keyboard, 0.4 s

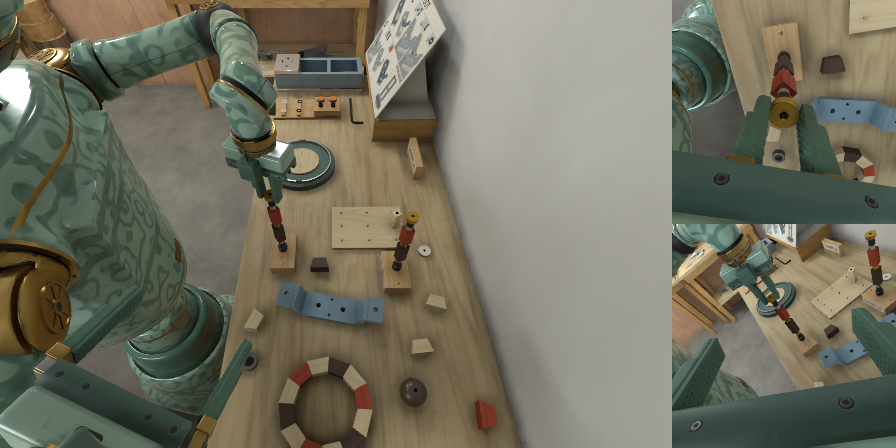R -147 313 102, 26 33 91, 89 28 -35, 110. L -128 466 412, 0 100 0, 93 0 -36, 24. Base. Camera 705, 0 81 59, 100 0 0

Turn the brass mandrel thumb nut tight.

L> s1 e45 x6
